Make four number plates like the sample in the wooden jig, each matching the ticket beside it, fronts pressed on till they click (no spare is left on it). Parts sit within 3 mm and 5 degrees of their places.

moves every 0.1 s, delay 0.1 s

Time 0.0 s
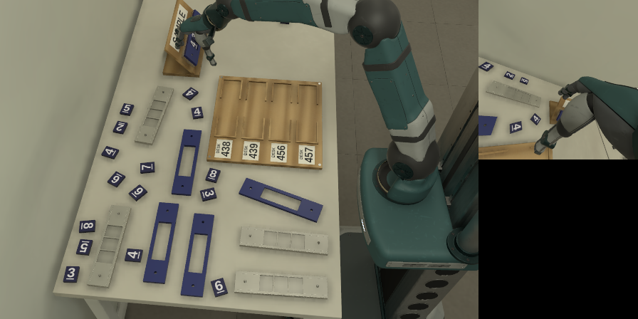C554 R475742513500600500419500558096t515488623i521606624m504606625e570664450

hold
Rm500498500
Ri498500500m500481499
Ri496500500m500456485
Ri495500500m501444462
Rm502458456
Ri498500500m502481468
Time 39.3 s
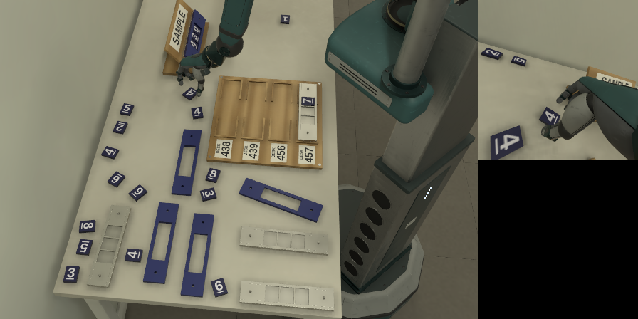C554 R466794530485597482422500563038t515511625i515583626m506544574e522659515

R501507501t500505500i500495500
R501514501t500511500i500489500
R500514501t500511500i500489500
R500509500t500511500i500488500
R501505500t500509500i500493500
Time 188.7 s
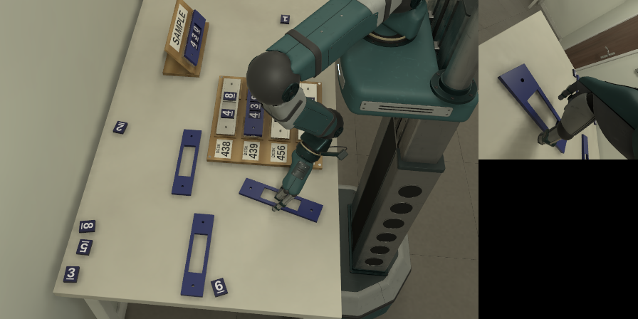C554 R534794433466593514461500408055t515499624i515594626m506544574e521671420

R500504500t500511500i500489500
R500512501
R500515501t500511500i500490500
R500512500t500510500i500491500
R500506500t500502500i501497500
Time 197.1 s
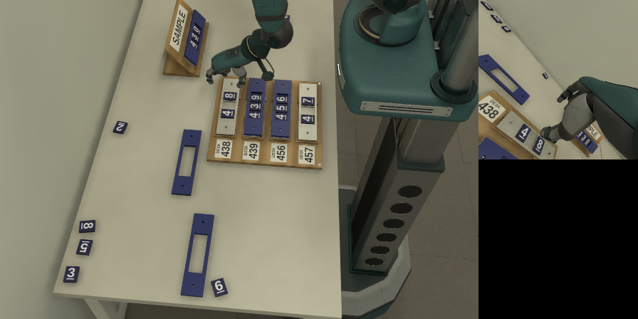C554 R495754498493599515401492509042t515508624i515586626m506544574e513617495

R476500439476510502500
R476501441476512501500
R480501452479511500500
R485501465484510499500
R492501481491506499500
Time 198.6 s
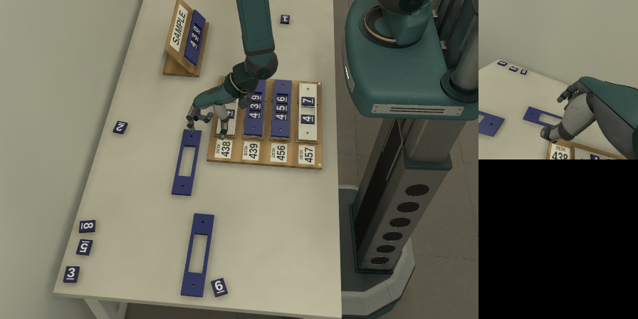C554 R486754452492594468404501527042t515508624i515586626m506544574e514617466

R501500500 B473498566
R500500500 B471498571
B469498573
B470498572
B472498569
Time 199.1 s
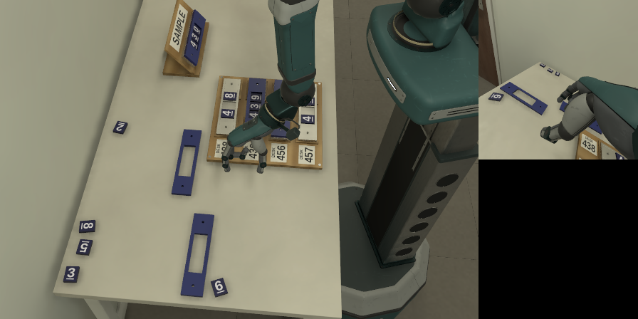C554 R511754424500594467400501502042t515508624i515586626m506544574e534617445

B474498562
B478499551
B483499540
B489500527
R499500500 B495500514
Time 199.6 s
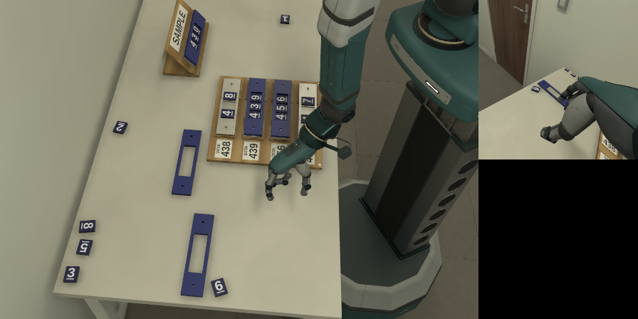C554 R534754408506594468402500482042t515508624i515586626m506544574e554617432

R499500501 B503500511
B511500523
R499501499 B518500542
B523501557
B527501565
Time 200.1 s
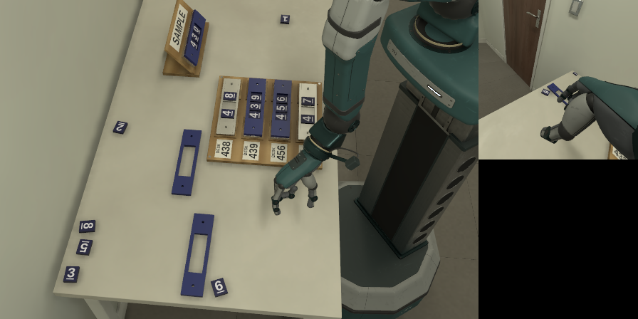C554 R537754398509594468404500473042t515508624i515586626m506544574e556617425

R501500499 B528501564
B525501558
R500500500 B519501547
B511500529
R500499502 B505500508
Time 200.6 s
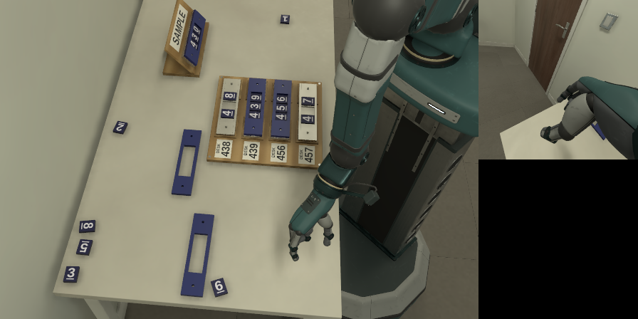C554 R545754375515594471411501455042t515508624i515586626m506544574e558617404

B503500491
B505500478
B508500467
R499500500500500500500 B511500456
B514499447
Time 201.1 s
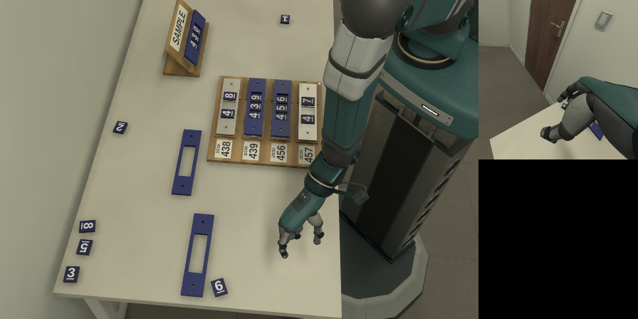C554 R537754377514594470409500460042t515508624i515586626m506544574e554617404

R499500501 B516499439
B518499433
B519499427
B520499423
R499500501 B520499421
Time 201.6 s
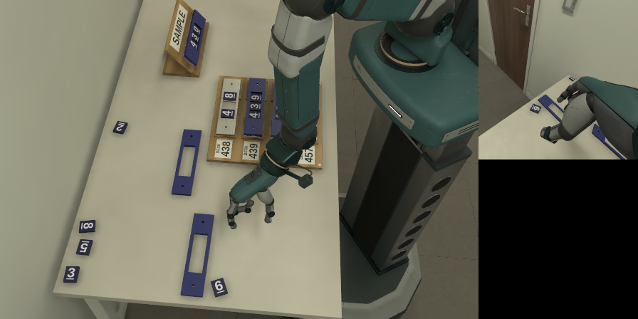C554 R509754393506595468401500483042t515508624i515586626m506544574e533617415

B520498421
B520498423
B519499428
B518499434
B516499440
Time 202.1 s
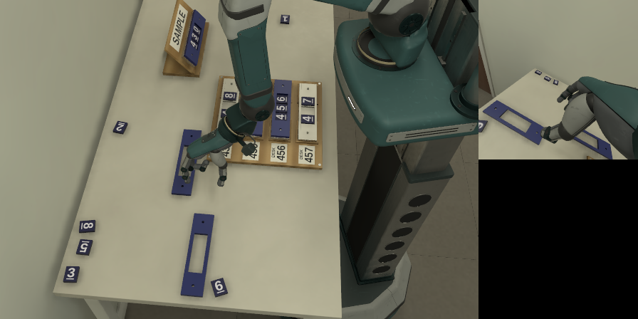C554 R483754421497595468401500512042t515508624i515586626m506544574e511617435

B514499448
B511499458
R501499500 B508500468
R501500499 B505500480
hold
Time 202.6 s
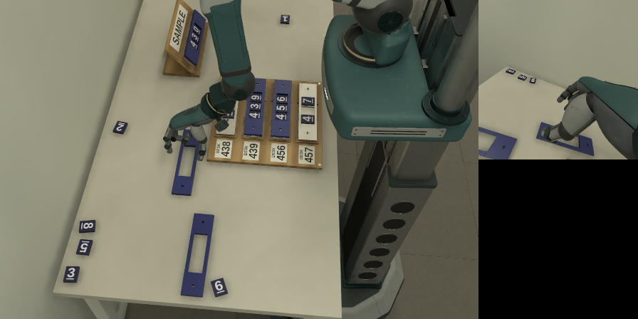C554 R472754439491594468404500528042t515508624i515586626m506544574e501617450

hold
R500499500
hold
R500500500
hold
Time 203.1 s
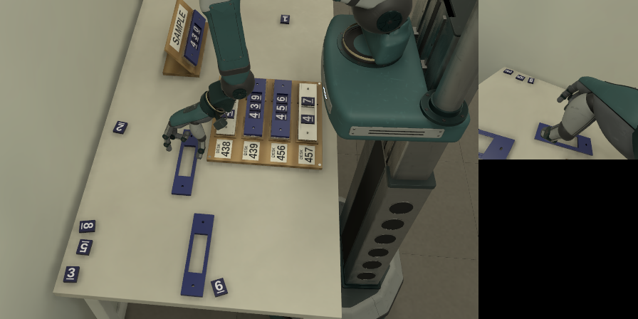C554 R471754440491594468404500528042t515508624i515586626m506544574e501617451

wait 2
R500501500
R500506500e500506500
R500512500e500512500
R500518500e500518500
R500523500e498523500
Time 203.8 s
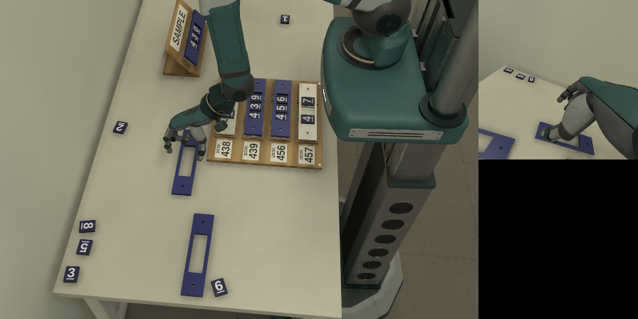C554 R471757439491594468404500528042t515508624i515586626m506544574e501620451

R500525500e498525500
R500524500e499524500
R500523500e499523500
R500520500e500520500
R500519500e500519500
